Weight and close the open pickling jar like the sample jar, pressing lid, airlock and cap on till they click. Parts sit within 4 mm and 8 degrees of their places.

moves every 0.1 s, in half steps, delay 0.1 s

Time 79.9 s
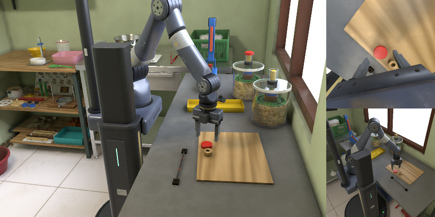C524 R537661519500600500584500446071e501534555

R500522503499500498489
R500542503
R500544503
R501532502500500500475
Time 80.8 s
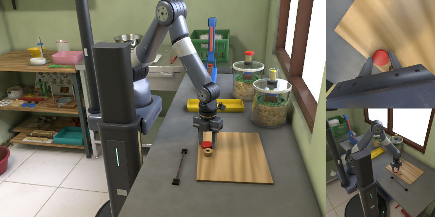C524 R537670519500600500584500446046e505539551

R509450508
R530426522
R550414535
R566408545
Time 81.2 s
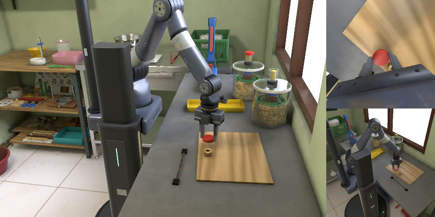C524 R540661521500600500584499446046e502534556

R572412550
R579414552
R580418554
R583420554
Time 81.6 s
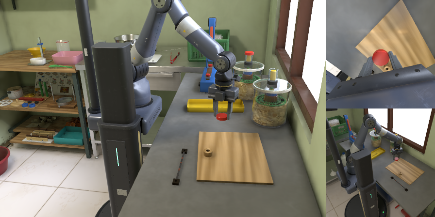C524 R559639533500600499584499446046e501528570

R583424554
R584426556
R586430558
R587434556
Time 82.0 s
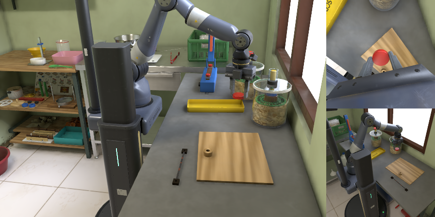C524 R577622545500600500584500445046e507530576

R591434558
R594442561
R592450563
R586464558
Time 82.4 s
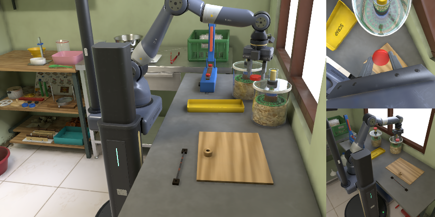C524 R598608558500600500584500445046e518537580

R577478549
R555496535
R533506523
R513504510
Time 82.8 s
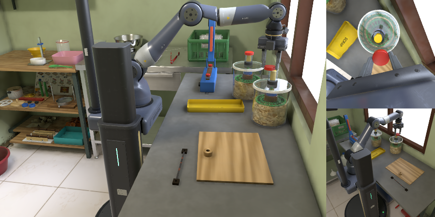C524 R612605567500600500584500445046e529548583

R502500503500500500500
hold
hold
hold
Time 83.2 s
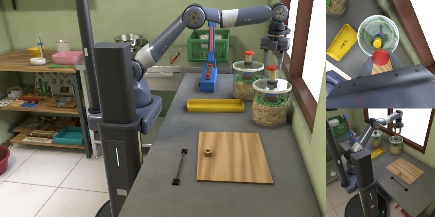C524 R614606568500600500584500445046e530549583

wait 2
R494498499
hold
R497498500
hold
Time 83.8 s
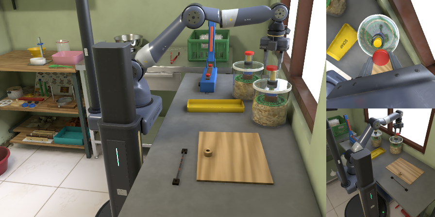C524 R613606568500600500584500445046e530548582

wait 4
R505502513506500495500
R513506526515500491500
R518508529519500488500
R517508528517500489500
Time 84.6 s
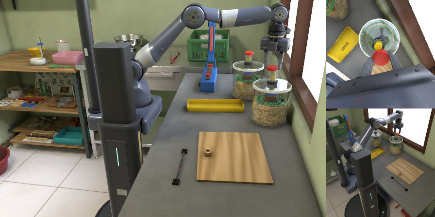C524 R616607571504600507584500445046e529548582

R510506520509500493500
R505504509
R503504508
R503504508
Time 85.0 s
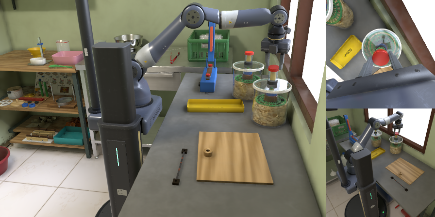C524 R618608575509599513584500445046e529548582

R499502506498500501500
R497500505496500501500
R497502502491500505500
R497500502488500507500
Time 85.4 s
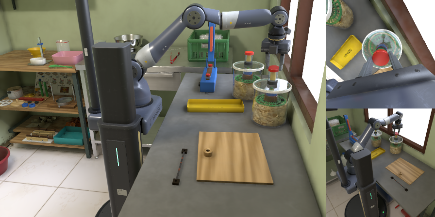C524 R618609576508599511584500445046e530548583

R498502501487500510500
R499502498487500510500
R499502498489500506500
hold
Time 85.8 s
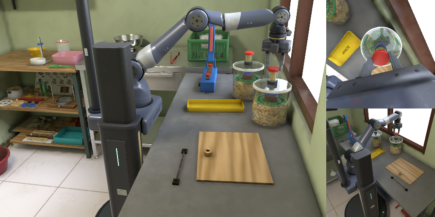C524 R618610576501600501584500445046e534553586

hold
R497502500
R498508501
R498512501
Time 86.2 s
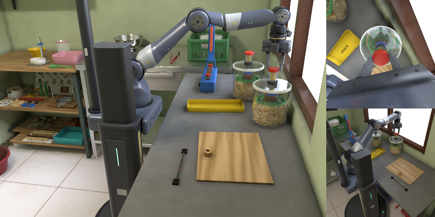C524 R618610575500600500584500445046e534553586

R498514501
R498520501
R498526501
hold
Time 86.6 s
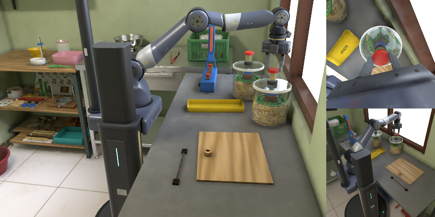C524 R618611576501600500584499445046e534553586

R498526501
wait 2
R498516501
R498508501
R498502501
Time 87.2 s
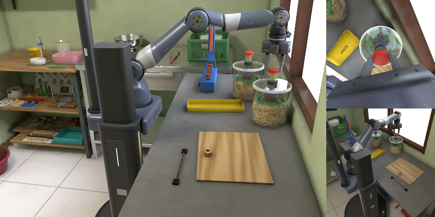C524 R618611576501600500584499445046e534553586

R498498501
R498496501
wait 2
R498496501500500500515
hold
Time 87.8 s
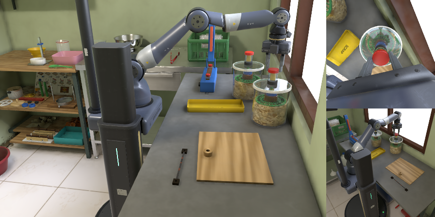C524 R618611576501600500584499445051e534553586

hold
hold
R496486501
R491464502
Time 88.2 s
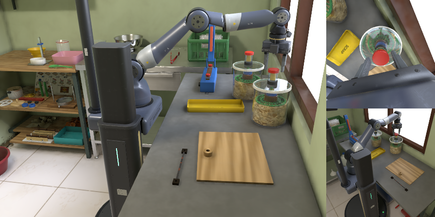C524 R618610576500600500584500445061e534553586

R474446503500500500529
R449438507
R426442509
R415458511
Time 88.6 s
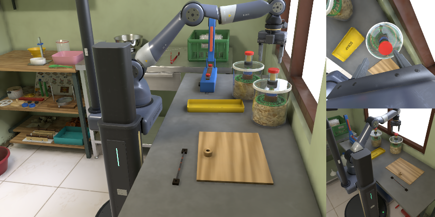C524 R611599577501600500584499445077e528546586

R423478509
R444490506
R465496504
hold
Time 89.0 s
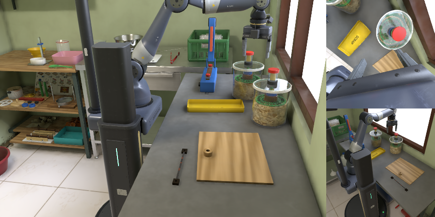C524 R596594578501600500584499445090e512531588

hold
hold
hold
hold
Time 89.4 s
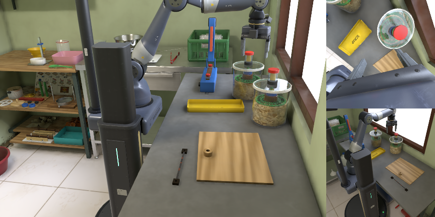C524 R596594578500600500584500445090e512531588

hold
hold
hold
hold
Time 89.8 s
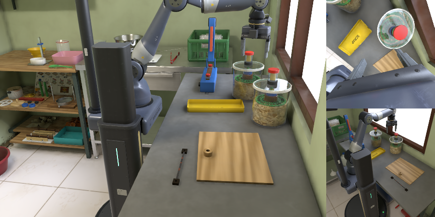C524 R596594578500600500584500445090e512531588

hold
hold
hold
hold
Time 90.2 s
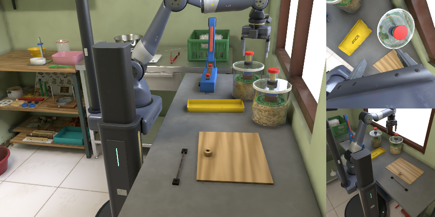C524 R596594578500600500584500445090e512531588

done
